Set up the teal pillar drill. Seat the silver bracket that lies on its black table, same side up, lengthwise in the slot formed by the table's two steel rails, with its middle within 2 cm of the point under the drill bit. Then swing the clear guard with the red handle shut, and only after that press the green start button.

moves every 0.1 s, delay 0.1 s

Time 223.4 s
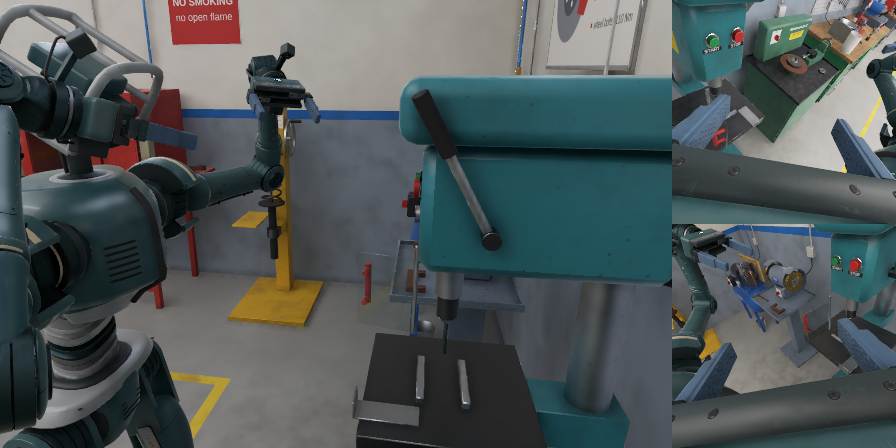C518 R440521418562533571575501434110e425560333 L475523494534543416410490458110e449567570

hold
L502506494501501500500
L504516484502502499494
L508528476502504499500
L511538472500505500492
L514544472498505501500
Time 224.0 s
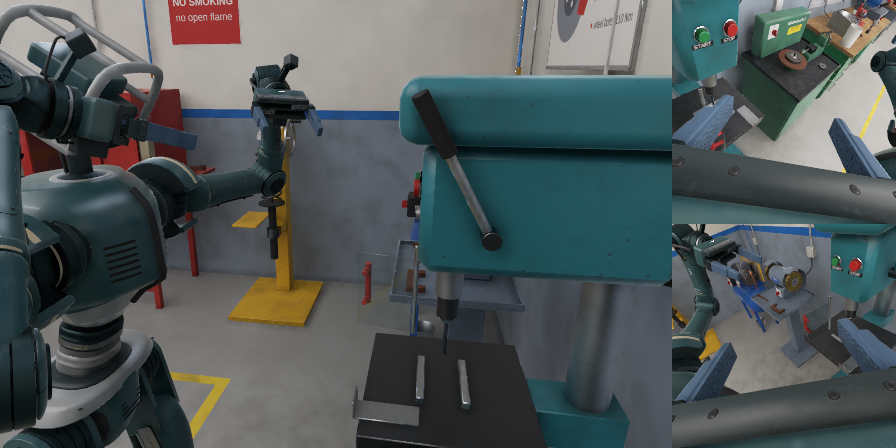C518 R440521418562533571575501434110e425560333 L477529488532545416408491461104e450570569

L514546472496505502497
L512546473495505501500
L509546472494504501497
L505546471494504501500
L502546470494505500496
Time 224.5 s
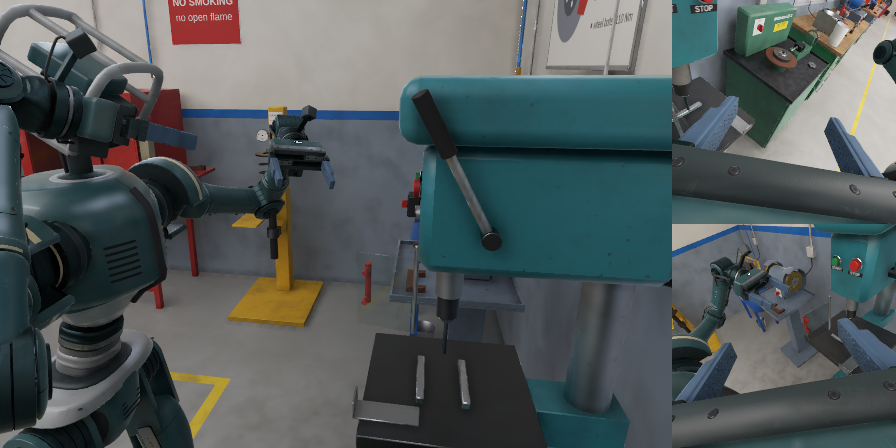C518 R440521418562533571575501434110e425560333 L484555472522538410405486471094e447586568

L500546470494505499500
L498546470495504499497
L495546469496504500500
L494546469498503499496
L495548471500502499500
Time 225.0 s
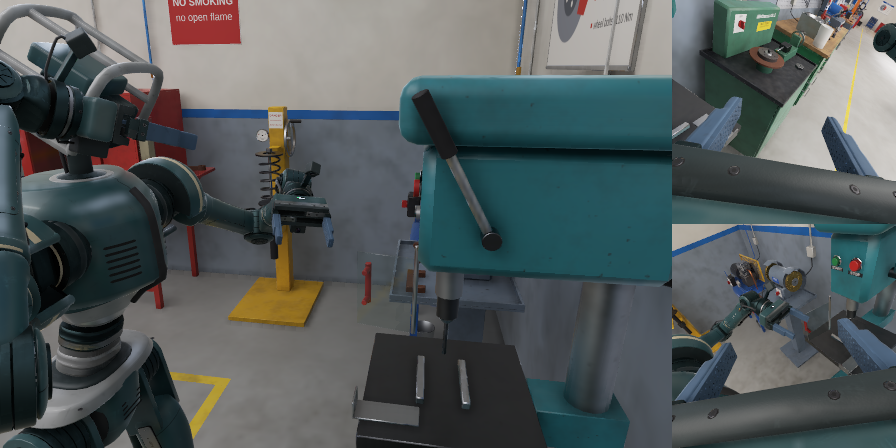C518 R440521418562533571575501434110e425560333 L483577458516530406403485479087e443604562

L496549473502501498497
L500551475504500498500
L505552477506498498496
L512552480509496498500
L518552483511495497497
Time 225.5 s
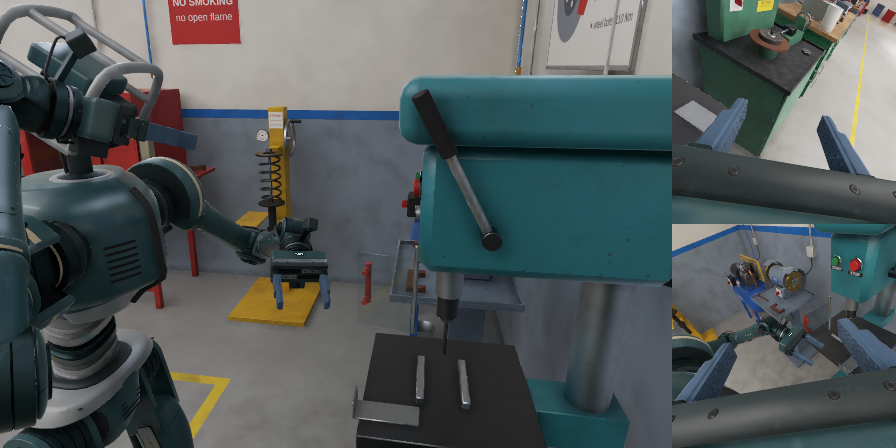C518 R440521418562533571575501434110e425560333 L483606442516535408403490479076e440616554

L524549485512493497500
L529545487513491498500
L529535489511491499500
L524524492508493499500
L515513496505495500500
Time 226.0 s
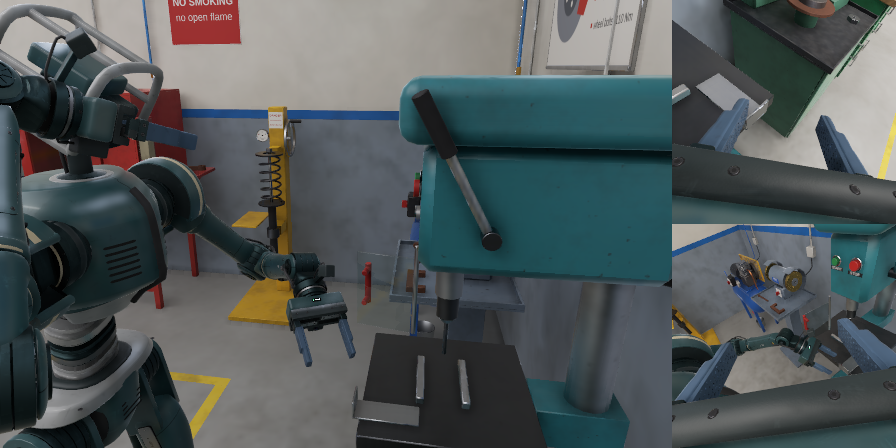C518 R440521418562533571575501434110e425559333 L496628435529551419406499466073e444622543

L507504499
hold
hold
L503509498
L506519495
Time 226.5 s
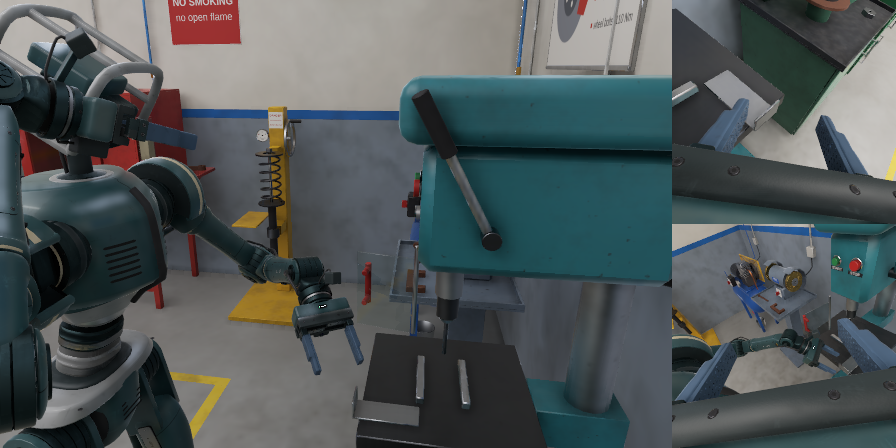C518 R440521418562533571575501434110e425560333 L499630435531554422407500463073e445623540

L508526492
L509526490
L508522489
L506515488
L505510488
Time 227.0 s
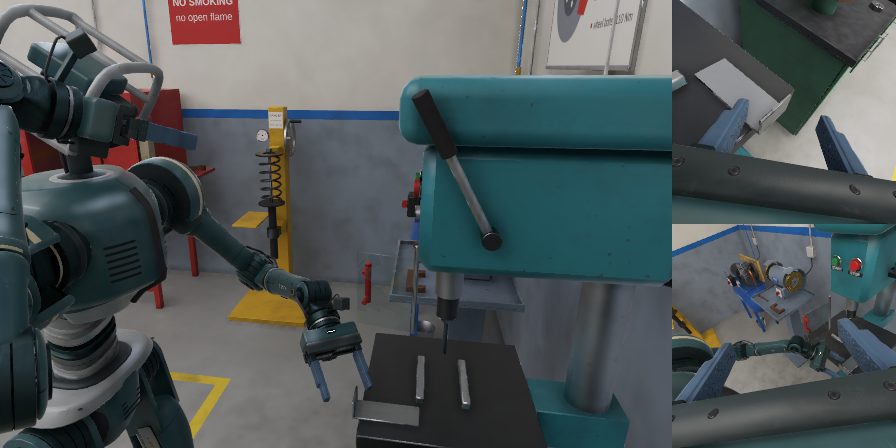C518 R440521418562533571575501434110e425560333 L503643430531554422407500463073e444625535

L504507490
L502504494
hold
hold
L500500500500500500460
L500500500500500500460
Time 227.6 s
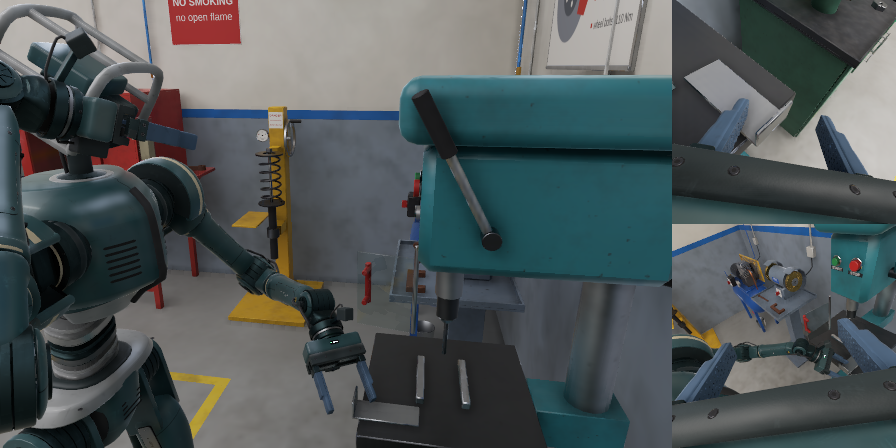C518 R440521418562533571575501434110e425560333 L504645427531554422407500463073e445626531

L500500500500500500460
L500500500500500500460
L500500500500500500460
L500500500500500500460
L500500500500500500464
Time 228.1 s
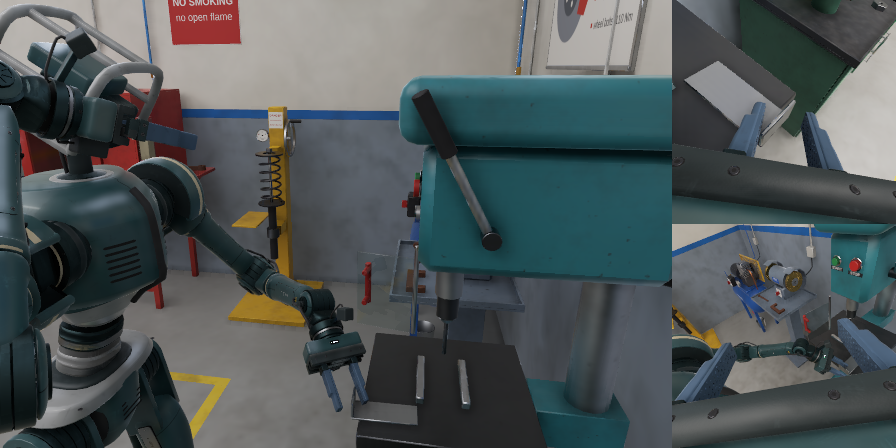C518 R440521418562533571575501434110e425560333 L504645427531554422407500463036e445626531

hold
L500500500
hold
hold
hold
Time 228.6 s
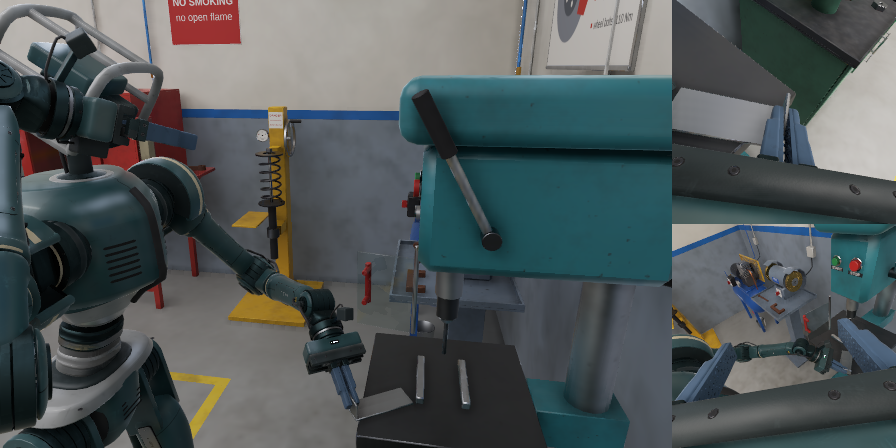C518 R440521418562533571575501434110e425560333 L504645427531554422407500463004e445626531

Le504496503
Le512487510
Le519478514
L500499500e521474514
Le521473512
Le520473510
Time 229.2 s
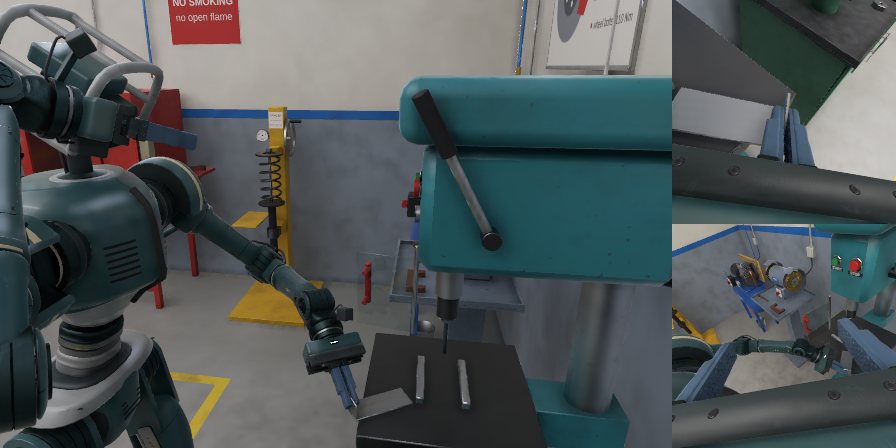C518 R440521418562533571575501434110e425559333 L504645426531554422407500463004e452619535

L500500500500501500500e519473508
Le518474505
Le516474504
L500499500e515475502
L501491500500499500500e511480502
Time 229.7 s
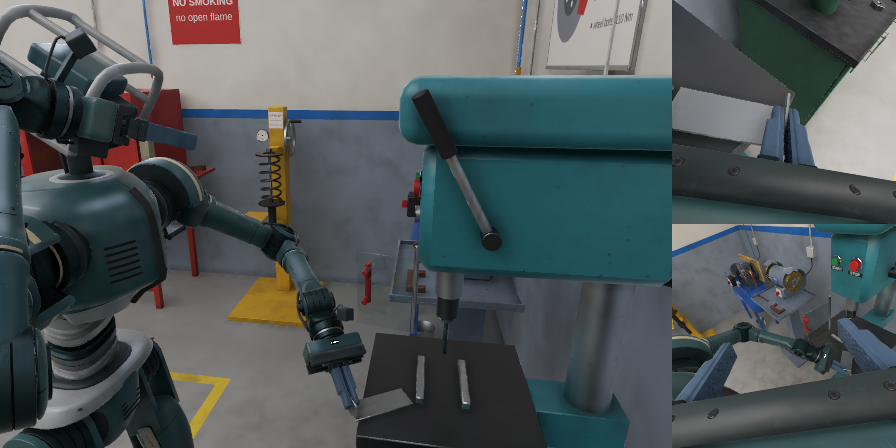C518 R440521418562533571575501434110e425560333 L504645427531554422407500463004e461605539

L503480500500498500500e506487502
L511480500500493499500e501499499
L521488502500487499500
L527496502500483500500
L530498503500481500500
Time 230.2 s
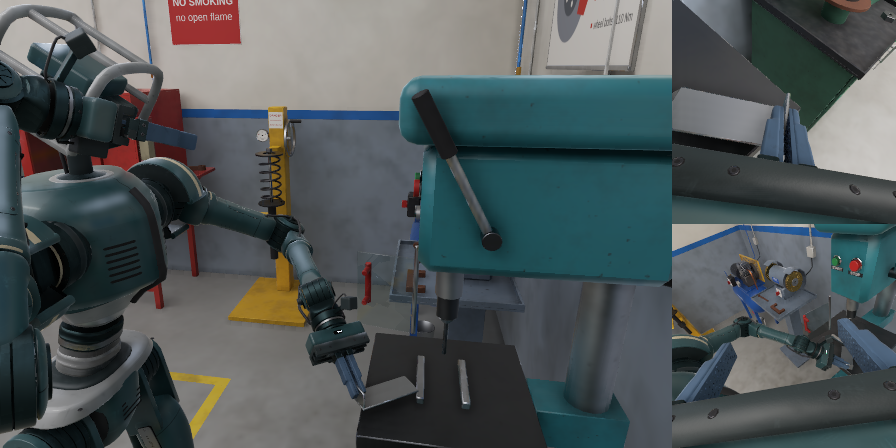C518 R440521418562533571575501434110e425560333 L509639427539554425411500454004e464602539

L530499503500481499500
L531499504500481499500
L531499504499481499500
L528499503499481500500e503504480
L516498493499487500500e519478483
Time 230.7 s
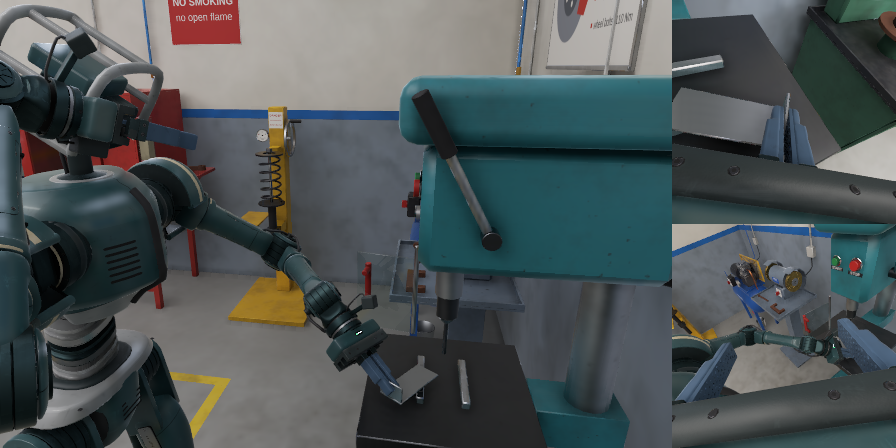C518 R440521418562533571575501434110e425560333 L525638429561554442432500427004e462610530

L509497490500492500500e533447488
L512500503501493500500e534431493
L516502513502492500500e524441493
L514502511501492501500e514461489
L511500504500492500500e509474484
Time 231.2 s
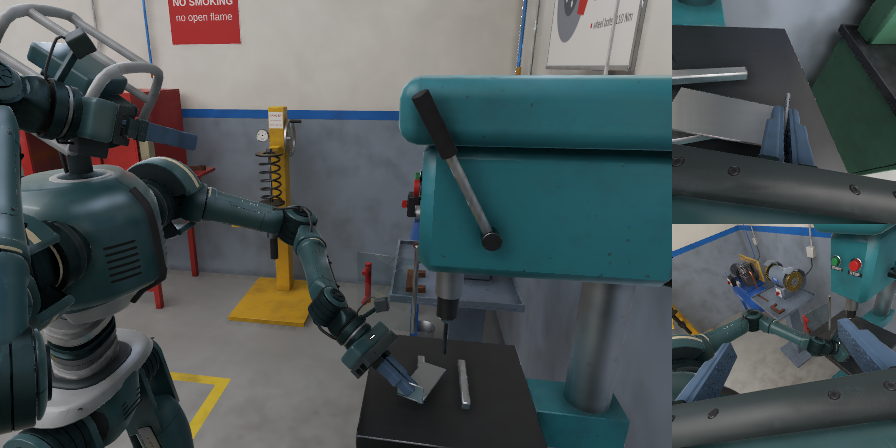C518 R440521418562533571575501434110e425560333 L533639430571554455446500416004e474588524

L518498503500488499500e505488481
L524499504500484500500e503499477
L526500504500482501500
L525499504500483500500
L519499503501487499500
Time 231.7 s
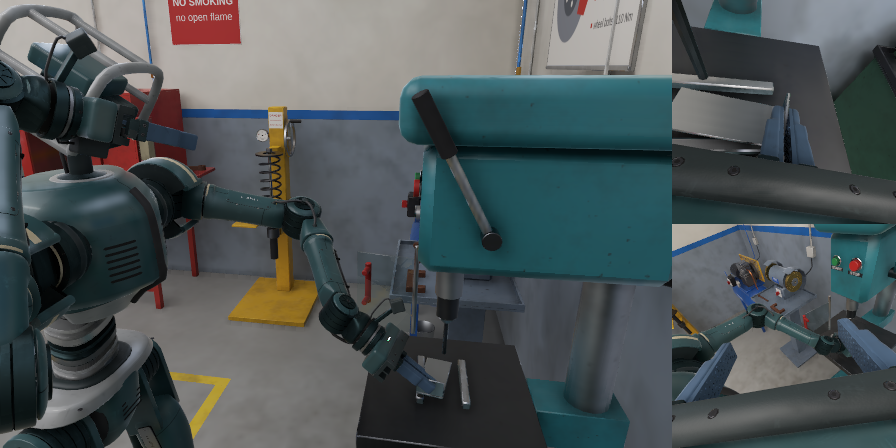C518 R440522418562533571575501434110e425560333 L542639432579554470465499406004e477582514

L512500502501491499500
L506500501500495500500
hold
hold
hold
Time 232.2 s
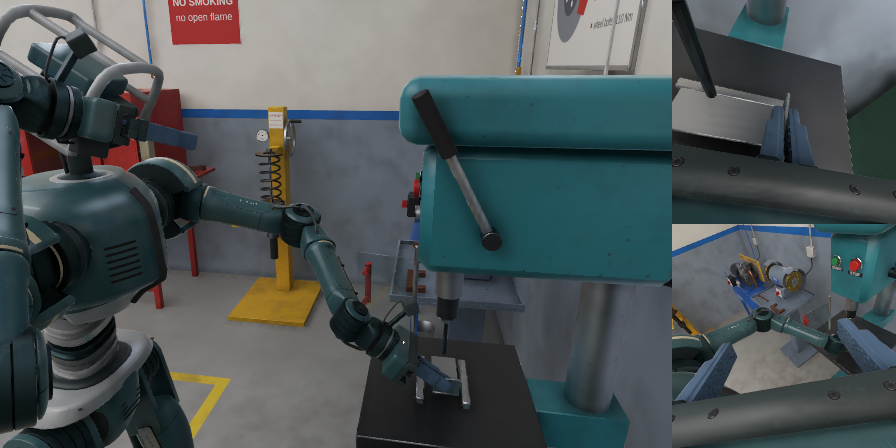C518 R440521418562533571575501434110e425560333 L549639433583554485482500402004e477584507

L498507503
L498514505
L498517504
L500514502
L499509500
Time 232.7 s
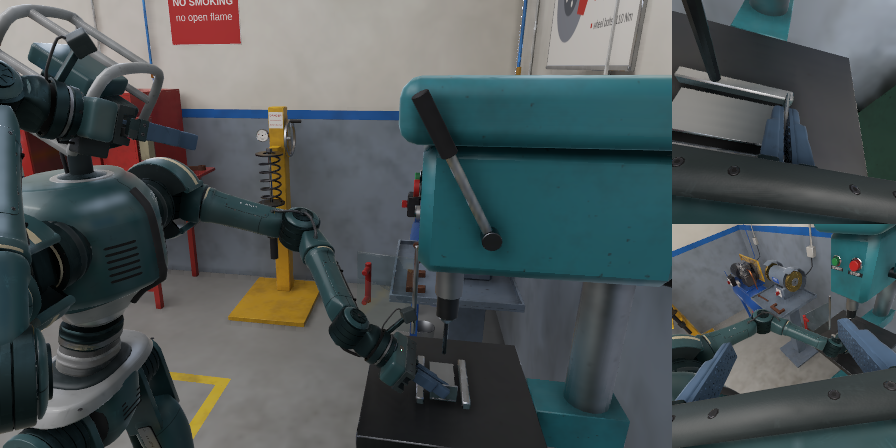C518 R440521418562533571575501434110e425560333 L549643434583554485482500402004e476587507

L500504500500500500528
hold
L500501500
hold
hold
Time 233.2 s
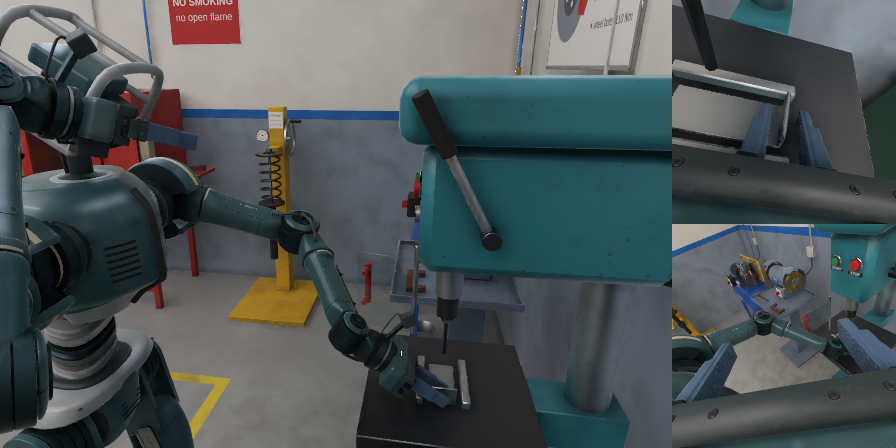C518 R440521418562533571575501434110e425560333 L549646434583554485482500402027e476588507

hold
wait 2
L490492502
L480483505500500500496e503488516
L472478512500498500500e503485522
L468478519500496501493e502486525
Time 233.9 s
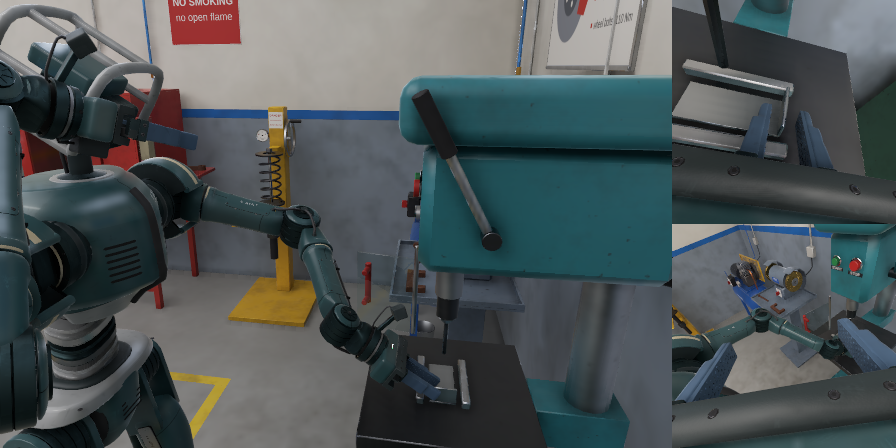C518 R440521418562533571575501434110e425560333 L545642435583554485482500402028e476586510

L463479526500495501500e500489529
L460480531500494501494e499489529
L458482534501493501500
L456484534501492501495
L457485535500492501500
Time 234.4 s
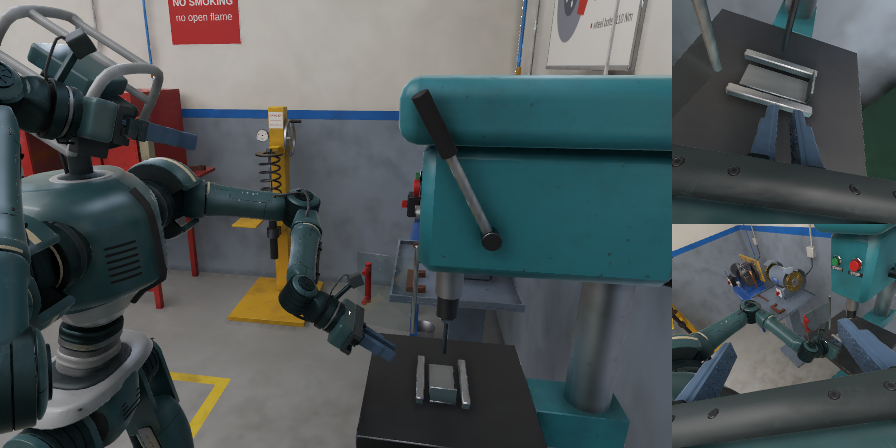C518 R440521418562533571575501434110e425560333 L525632448583555492490500400015e476580525

L458486537500492502491
L460485539500492502500e495486523
L464484542501492501500e496474521
L473481546501492501500e491475527
L484478549500493501500e483481537
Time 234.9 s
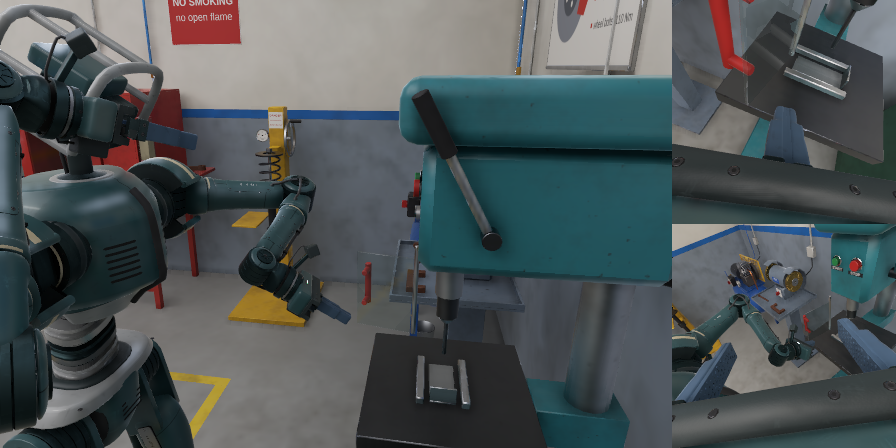C518 R440521418562533571575501434110e425560333 L502622470582557504505500400000e473574537

L500476547500494501500e479481543
L513477542501495501500
L517480531
L514485521500498500500
L508493511
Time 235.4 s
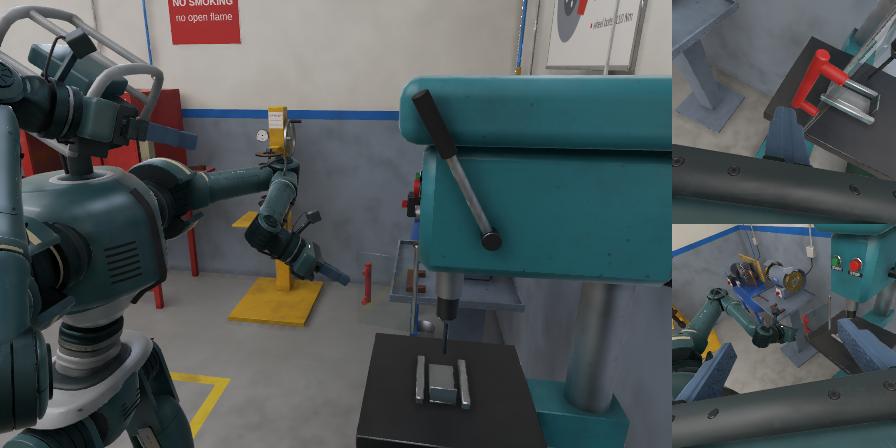C518 R440521418562533571575501434110e425560333 L504611490581558511513500401000e462565557

L503498504
hold
hold
L511502499
L523505498
L527506494
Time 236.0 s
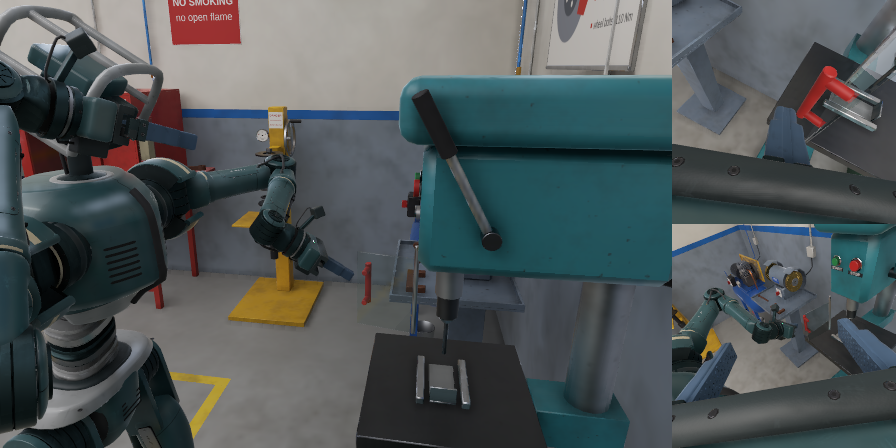C518 R440521418562533571575501434110e425560333 L507610492581558511514500401000e460565559

L522505490500499500500e511498485
L509503484500497500500
L498501479500496500500
L492500471499495499500
L493501466499493499500
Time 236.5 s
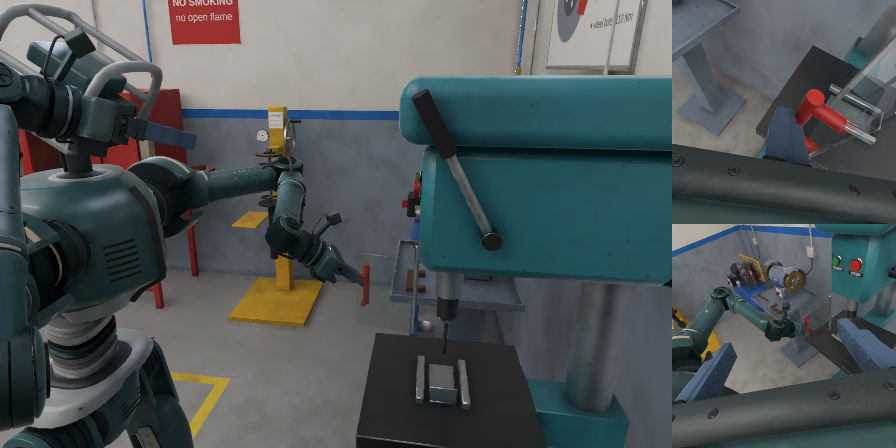C518 R439521418562533571575501434110e424559333 L514612487580558515518501402000e466565551

L494502464500492500500e522495450
L498502464500491500500e519484446
L503501465500491500500e514479445
L507501465500491500500e509481446
L512501467499491500500e505482450
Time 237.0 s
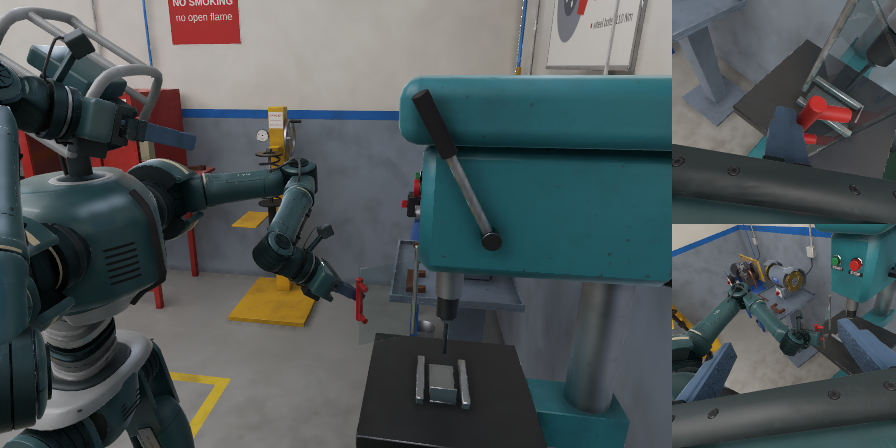C518 R439522418562533571575501434110e425560333 L511612468578558526531501405000e476561526

L515500469499491500500e502489454
L519500472500491500500e500497458
L522500474500491500500
L522500479500492500500
L520500484499494500500
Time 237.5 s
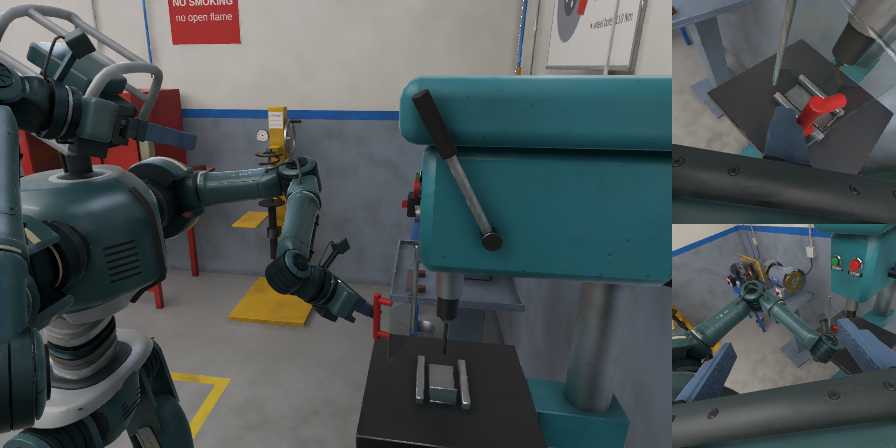C518 R440521418562533571575501434110e424560333 L517612453573557537545501410000e478557503

L516500489499496499500
L512500492500497499500
hold
L504500497
hold
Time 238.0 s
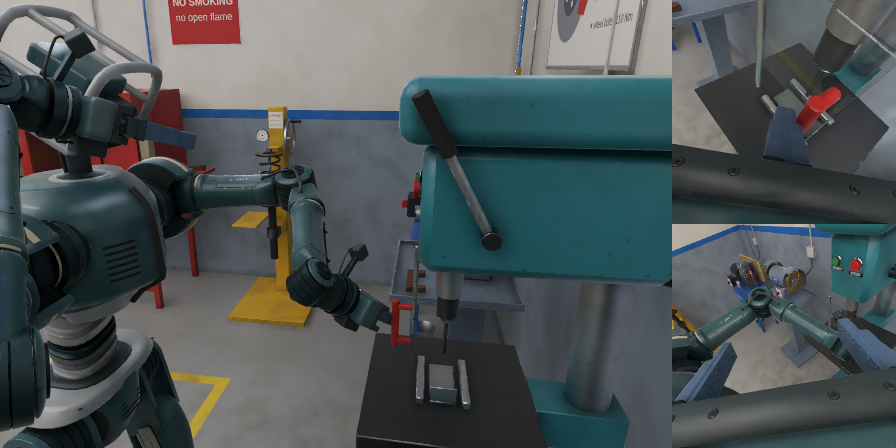C518 R439521418562533571575501434110e424559333 L525612447569557544553501415000e477559494

hold
L495492504
L487483510499502500500e500479516
L485468518500504500500e498465524
L489457522501506499500e496463531
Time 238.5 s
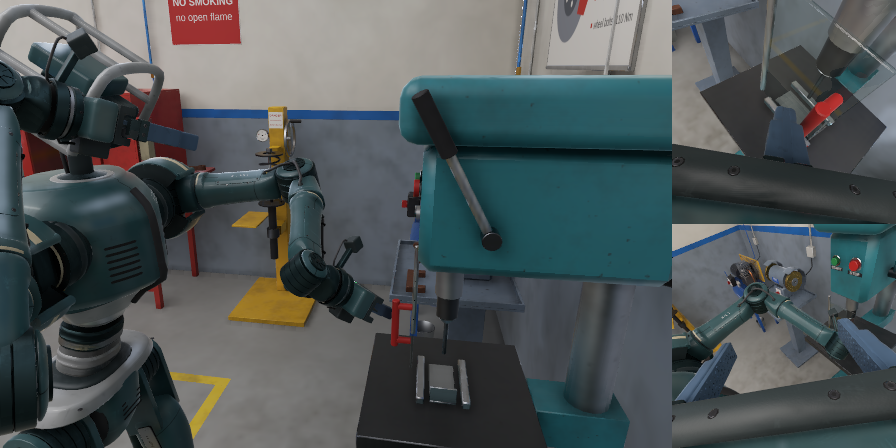C518 R440522418562533571575501434110e425560333 L522608450570557542551500414000e477555497

L495450521501508499500e494466535
L500448517501509499500e492470534
L503446513501510499500e489471532
L503445510501510499500e488474529
L504445509501510498500e486475527
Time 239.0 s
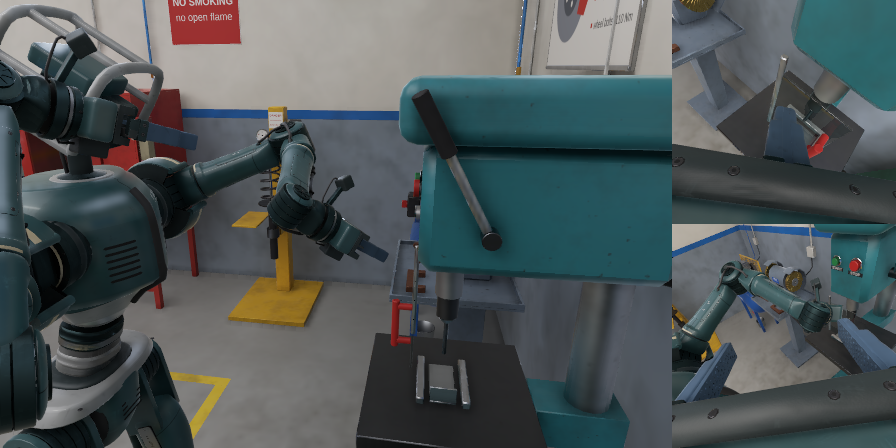C518 R440521418562533571575501434110e425560333 L521584458576556532539500408000e473538514

L505446508500510498500
L505448508500510499500
L503451509500509499500
L502462508501507499500
L501474506501505499500
